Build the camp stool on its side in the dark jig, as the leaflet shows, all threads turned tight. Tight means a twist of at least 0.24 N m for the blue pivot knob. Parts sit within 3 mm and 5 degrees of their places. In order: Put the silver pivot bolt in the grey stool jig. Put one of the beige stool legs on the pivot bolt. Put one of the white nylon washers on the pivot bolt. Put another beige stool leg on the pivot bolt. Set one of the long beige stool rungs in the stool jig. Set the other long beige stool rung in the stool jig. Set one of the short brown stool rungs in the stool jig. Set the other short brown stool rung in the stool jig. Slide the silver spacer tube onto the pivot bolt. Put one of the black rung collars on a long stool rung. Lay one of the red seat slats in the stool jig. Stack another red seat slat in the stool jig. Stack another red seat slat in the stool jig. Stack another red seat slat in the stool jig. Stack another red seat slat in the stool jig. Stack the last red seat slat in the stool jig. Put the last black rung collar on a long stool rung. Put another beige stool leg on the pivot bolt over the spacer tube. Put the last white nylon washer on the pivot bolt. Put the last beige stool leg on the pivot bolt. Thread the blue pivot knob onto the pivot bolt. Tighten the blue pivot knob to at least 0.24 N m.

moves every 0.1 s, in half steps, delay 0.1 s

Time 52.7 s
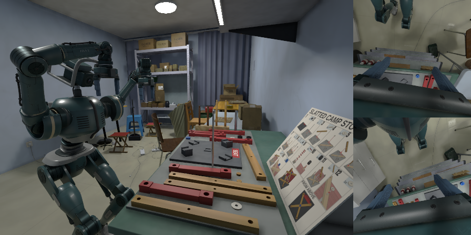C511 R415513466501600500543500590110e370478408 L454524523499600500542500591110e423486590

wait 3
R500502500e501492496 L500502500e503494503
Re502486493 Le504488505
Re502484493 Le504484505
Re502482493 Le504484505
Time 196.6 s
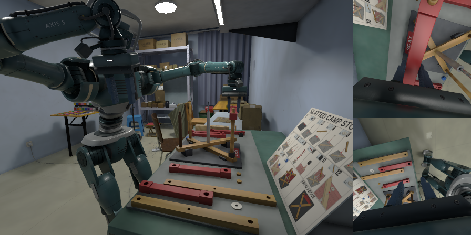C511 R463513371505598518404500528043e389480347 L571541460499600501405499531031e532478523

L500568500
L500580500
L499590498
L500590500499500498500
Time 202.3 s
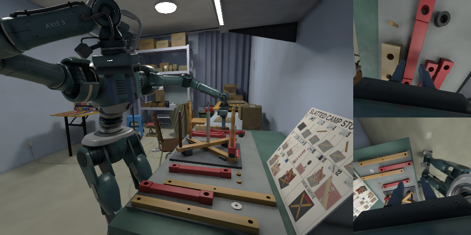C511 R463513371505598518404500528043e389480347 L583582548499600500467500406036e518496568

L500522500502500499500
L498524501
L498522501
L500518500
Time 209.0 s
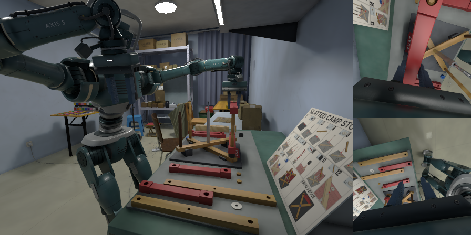C511 R463513371505598518404500528043e389480346 L571535459499600500405499531031e531477523

L500518500
L500508500
hold
hold
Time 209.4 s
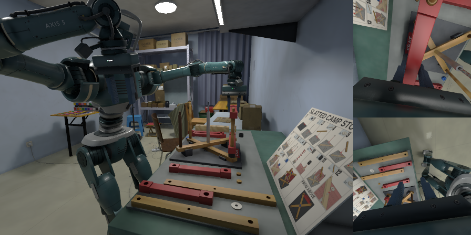C511 R463513371505598518404500528043e389480346 L571539459500600500405499531031e532479523

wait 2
L500508500
L500520500
L500538500
L500552500
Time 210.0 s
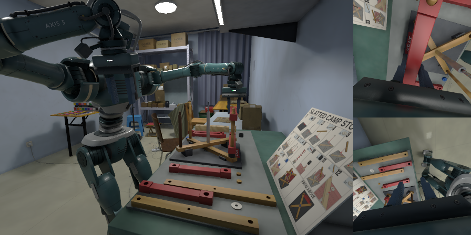C511 R463513371505598518404500528043e389480346 L571542459499600500405499531031e532480523

L500572500
L500586500
L498588501
L500578500
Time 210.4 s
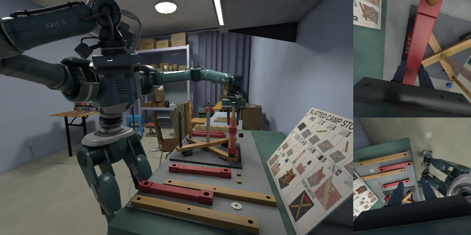C511 R463513371505598518404500528043e389480346 L570558460499600500405499531031e533486523

L500560500e502524491
L500544500e500514494
L500528500
L500518500
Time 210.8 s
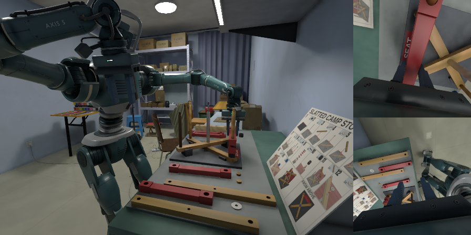C511 R463513371505598518404500528043e389480347 L570570460499600500405499531031e533492521

L500508500
L500502500500500500512
hold
hold
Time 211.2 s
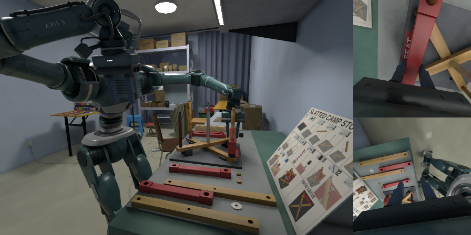C511 R463513371505598518404500528043e389480346 L570572460500600501405500531039e533493521

hold
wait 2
L498492499
L497480497500502500500
L493460492500506500500
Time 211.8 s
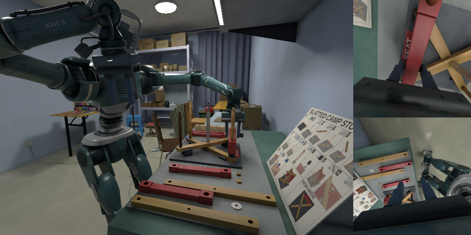C511 R463513371505598518404500528043e389480346 L570571460499600500405499531043e533493521

L488444487500512500500
L477426480498520501500
L471412473496524501500
L468406468496528501500
